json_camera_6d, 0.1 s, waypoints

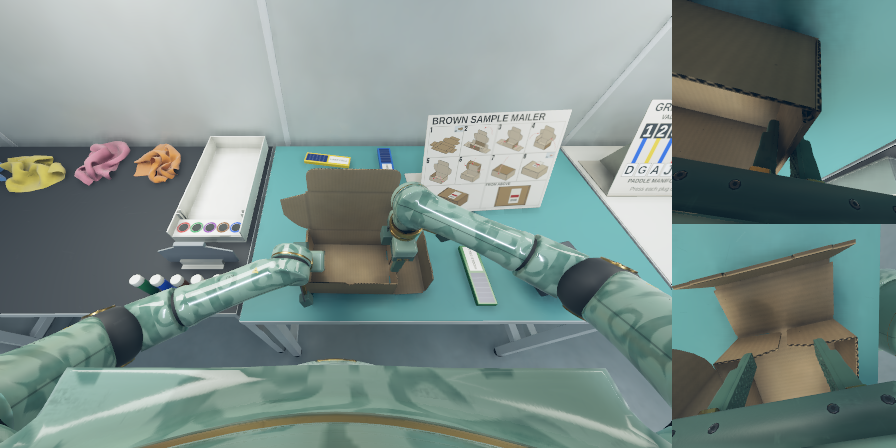R 150 79 656, 0 56 83, -1 83 -56, 67. L -79 94 688, 4 7 100, -100 1 4, 13. Base. Head 0 55. Camera 667, 0 -57 -82
{"right": {"position": [0.150, 0.079, 0.656], "rotation": [1.000, 0.005, -0.004, -0.007, 0.829, -0.560], "gripper": 0.067}, "left": {"position": [-0.079, 0.094, 0.688], "rotation": [0.004, 0.997, -0.073, -0.999, 0.007, 0.038], "gripper": 0.013}, "base": [0.000, 0.000, 0.000], "head": [0.001, 0.960]}

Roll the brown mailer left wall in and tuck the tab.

{"right": {"position": [0.150, 0.084, 0.662], "rotation": [1.000, 0.006, -0.006, -0.008, 0.818, -0.575], "gripper": 0.068}, "left": {"position": [-0.090, 0.100, 0.698], "rotation": [-0.065, 0.995, -0.071, -0.995, -0.070, -0.074], "gripper": 0.006}, "base": [0.000, 0.001, 0.001], "head": [0.016, 0.952]}
